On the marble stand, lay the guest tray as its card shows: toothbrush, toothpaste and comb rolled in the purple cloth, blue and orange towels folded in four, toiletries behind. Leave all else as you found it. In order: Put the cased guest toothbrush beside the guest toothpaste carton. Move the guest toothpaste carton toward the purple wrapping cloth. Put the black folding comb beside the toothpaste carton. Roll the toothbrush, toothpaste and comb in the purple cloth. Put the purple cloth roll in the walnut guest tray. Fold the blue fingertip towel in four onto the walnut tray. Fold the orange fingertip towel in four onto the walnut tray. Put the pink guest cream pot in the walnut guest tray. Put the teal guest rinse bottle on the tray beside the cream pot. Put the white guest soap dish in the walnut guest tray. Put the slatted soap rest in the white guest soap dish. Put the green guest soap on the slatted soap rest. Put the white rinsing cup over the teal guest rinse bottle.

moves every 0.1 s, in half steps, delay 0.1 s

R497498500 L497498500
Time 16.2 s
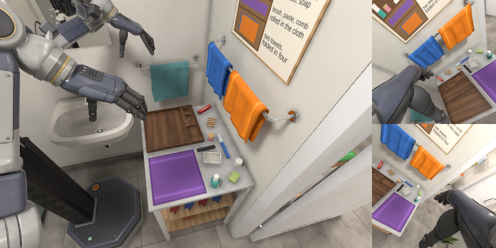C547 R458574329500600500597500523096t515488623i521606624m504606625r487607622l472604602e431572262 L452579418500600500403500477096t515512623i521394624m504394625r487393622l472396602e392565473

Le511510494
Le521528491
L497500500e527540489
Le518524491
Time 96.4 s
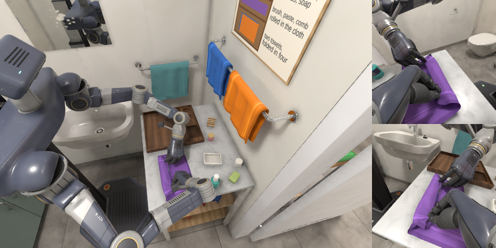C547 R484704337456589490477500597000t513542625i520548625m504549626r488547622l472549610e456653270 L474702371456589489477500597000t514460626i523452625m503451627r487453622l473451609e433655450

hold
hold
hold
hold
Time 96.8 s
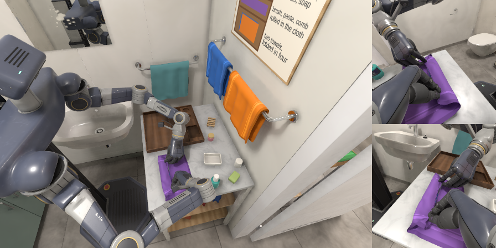C547 R484704337456589490477500597000t513542625i520548625m504549626r488547622l472549610e456653270 L474702371456589489477501597000t514460626i523452625m503451627r487453622l473451609e433655450

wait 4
R499502498 L495508504
R499502496t503512495i500498499m500499498r499505501l499504501 L495508507t503484495i497505498m501501498r500495501l498496501
R499502493t503494500i501512502m500513500r499513501l498516501 L495508509t502503499i499491501m501487500r499487501l497485502
R501498494t503480500i501525501m500524499r500523501l499524501 L493508511t501520499i500476501m500475499r498473500l499474500
R501498494t503475500m499521500r499525501l501523499 L493510511t503522499i499473500m501476499r500479500
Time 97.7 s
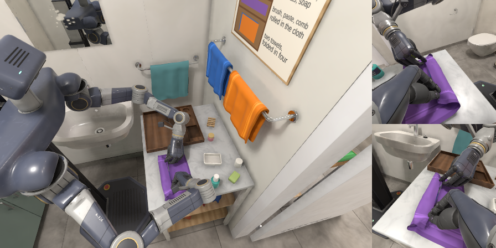C547 R484704336456589490477500597000t513541624i520551626m504555625r487555622l470559611e455653270 L474702372456589489477501597000t513461626i522450626m504444626r487445623l470442611e432655451

R501500494t501480500i500521499m500512500r501515499 L495510509t501521498i501473498m500485499r502488499l502488499
R501502494i500516497m500507500r501508499l502507498 L495506507t500510499i499480497m500494499r502493499l502493499
R501500494i500511497m501505500r501503499l501503499 L495504507t500503500i498485498m500498500
R498500494i500508498 L495500507i498493499
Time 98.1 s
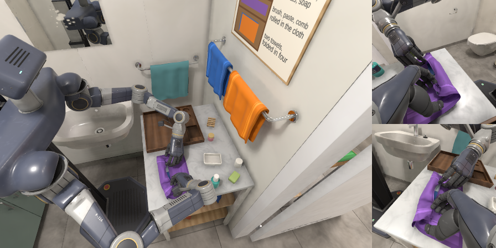C547 R485704334456589490477500597043t515518624i521577625m504574625r487575622l472578609e455653269 L473703374456589490477500597046t515483624i522421624m504424625r488426622l472423610e431656452

R498498494i500500501 L496498508t500499500i500502502
R499498496i500496502 L496498508i501507502
R500498497i500494502 L498498507
R499498498 L498498504
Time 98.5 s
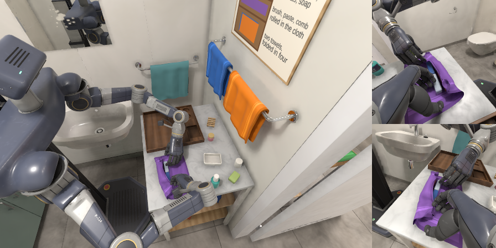C547 R485704333456589490477500597046t515517624i521579625m504576625r488577622l472578609e455653269 L473703375456589490477500597045t515482624i521422625m504424625r488424622l473421609e430656453

Ri500497500
Ri500498500
hold
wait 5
R501494502 L503492503
